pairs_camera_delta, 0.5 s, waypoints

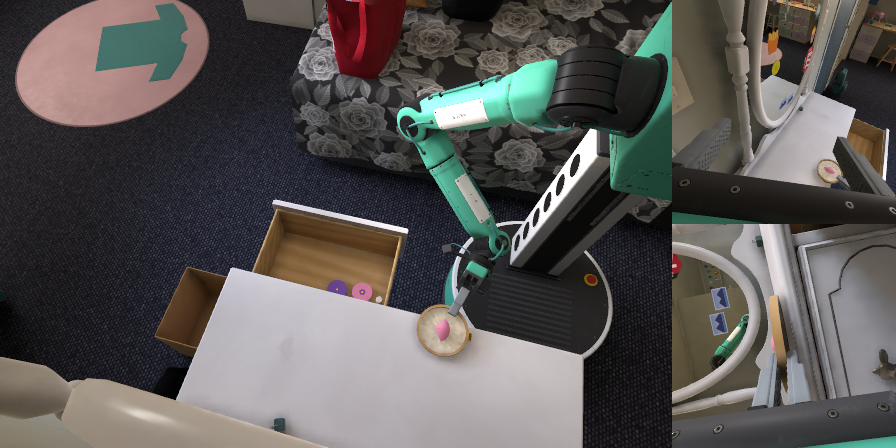R 289 216 1069, -55 79 -28, 11 40 91, 8. L 543 168 432, -88 37 30, -17 -83 52, 110. Camera 1828, -4 -48 -88

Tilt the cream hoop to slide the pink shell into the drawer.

R: position x=-8 y=-29 z=-10 rotation rx=-3.2 ry=+2.2 rz=+10.2 grip=-8 | L: position x=+0 y=+0 z=+0 rotation rx=+0.0 ry=+0.0 rz=+0.0
